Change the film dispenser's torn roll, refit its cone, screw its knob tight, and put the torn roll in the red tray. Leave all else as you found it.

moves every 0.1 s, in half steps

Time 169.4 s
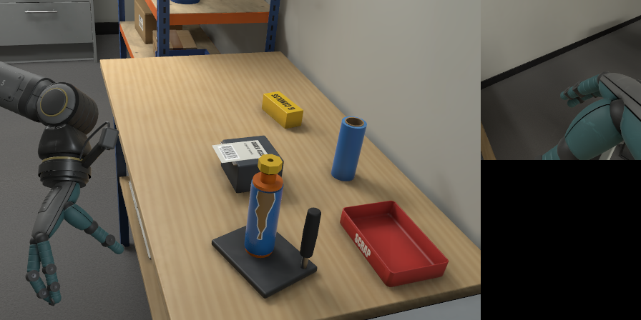C532 R461619373560572464438514423081t513490603i518589604m503590605e376586442

R502500499
R502494499
R502482499e500482500
R502462499e500464500
R502444499e500448500
R502436499e499442498
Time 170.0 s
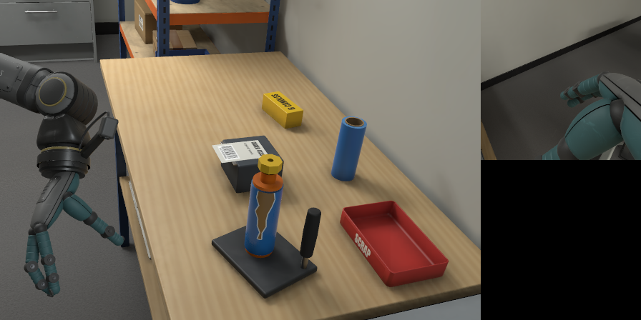C532 R461614373560572464438514423081t513490603i518589604m503590605e376582442

R502438499e499444498
R502444499e500446500
R502450499e500446500
R502460499e501448502
R502476499
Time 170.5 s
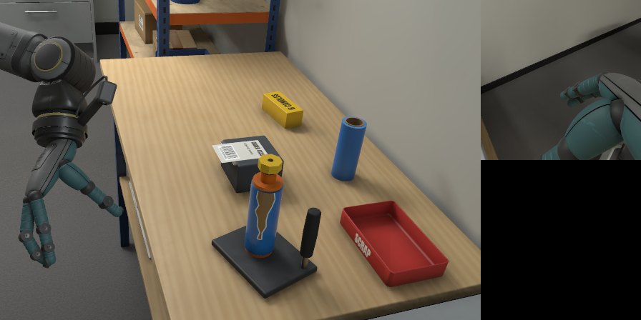C532 R461603373560572464438514423081t513490603i518589604m503590605e376571441

hold
hold
hold
hold
hold
Ri501500500m501500500
Ri502500500
Rm502500500
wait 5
R502494504502498499500
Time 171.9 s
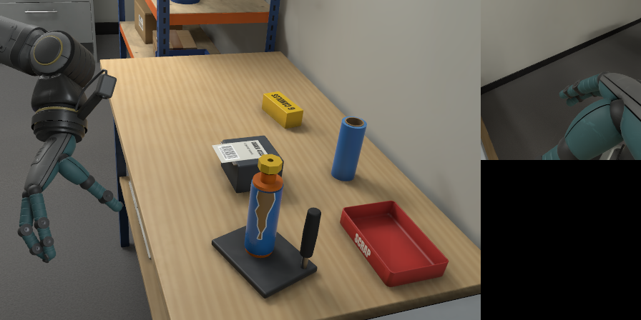C532 R461602373560572464438514423081t513490603i520589604m505590605e376568442

R506484513504494498500
R509470526510490498500e481474480
R513452540514484496500e470458465
R513434551520478496500e462442447
R513418555526474495500e456432429
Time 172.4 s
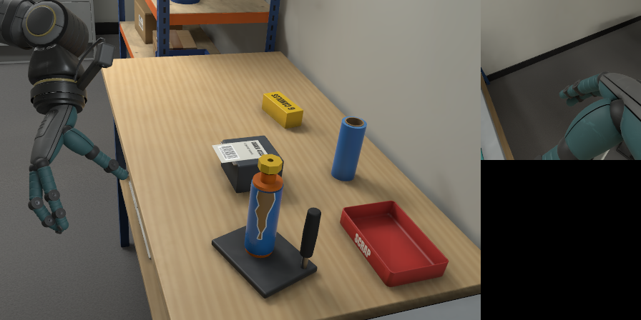C532 R463593381564573477446522419081t513490603i520589604m505590605e371563437

R511408552531472495500e459426411
R509404542534470498500e467422394
R508406525536472502500e482422377
R513416505536472508500e502426364
R521434484535476515500e529434359
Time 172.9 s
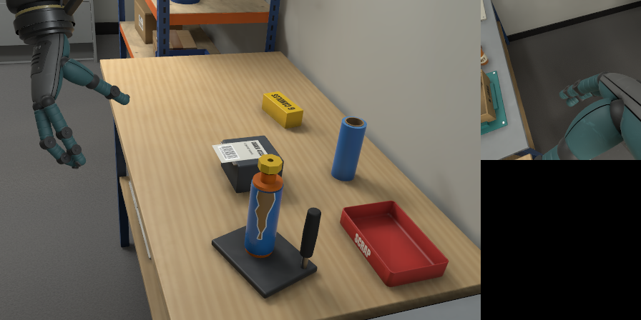C532 R464574389566575508462542417081t513490603i520589604m505590605e365548416

R534460468532480523500e555446361
R546492456526484530500e583462370
R558522453518486538500e607478389
R567550458510488544500
R571572467501490548500e635510440
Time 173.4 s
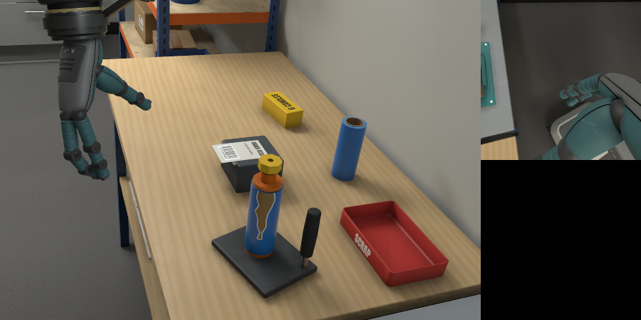C532 R473576381544586526460545420081t513490603i520589604m505590605e382540390

R569586479492492547500e637524465
R563592490483492547500e631536491
R555590502475492543500e621544513
R546582511472494541500e606548528
R538570516469494535500e590548537
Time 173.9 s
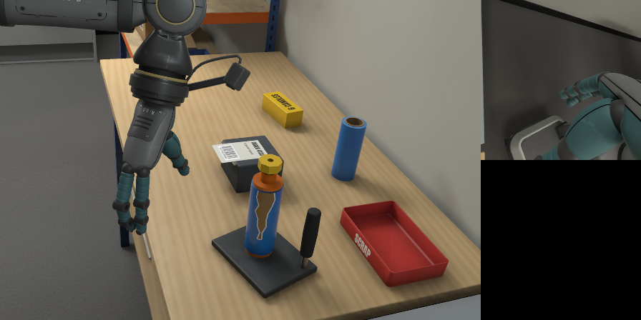C532 R484594379513598516453520414081t513490603i520589604m505590605e408547387

R530558520471494528500e572544541
R522544521474494520500e553538538
R514532518480496515500e535528531
R509518511486496508500e522520521
R504508505e511510510
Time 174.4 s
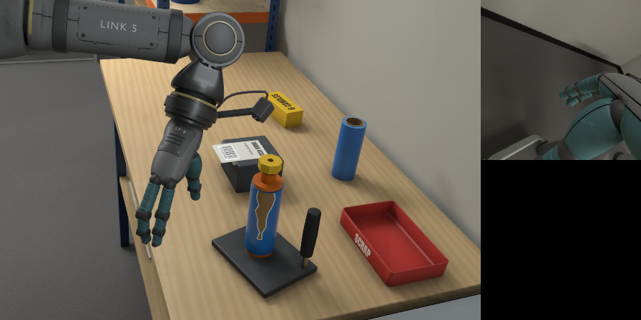C532 R488601382500600501455501411081t513490603i520589604m505590605e419554394

Re504504505
hold
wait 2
B502501499
R500500500 B506505497
B513512493
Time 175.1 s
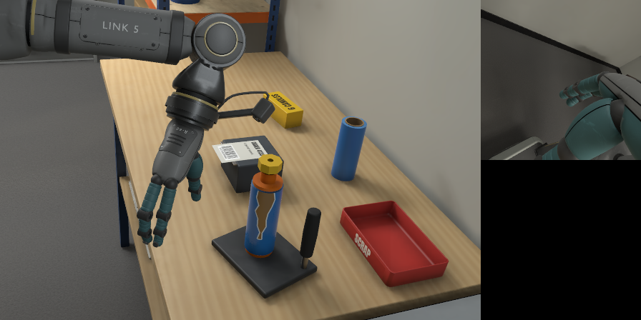C532 R488602382500600500455500411081t513490603i520589604m505590605e420554396

B521519490
B529524486
B535529483
B541534480
B546538478
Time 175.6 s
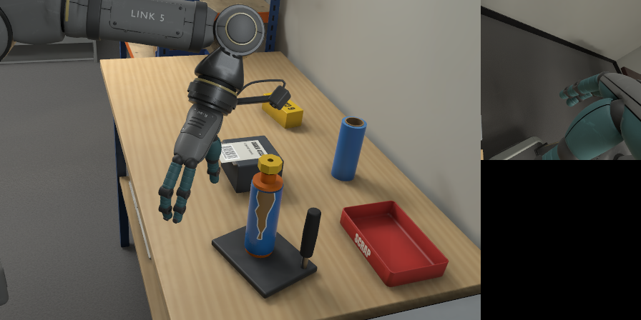C532 R494602395500600500450500413081t513490603i520589604m505590605e426554412

B550541476
B552544475
B554546474
B556546473
B556546473
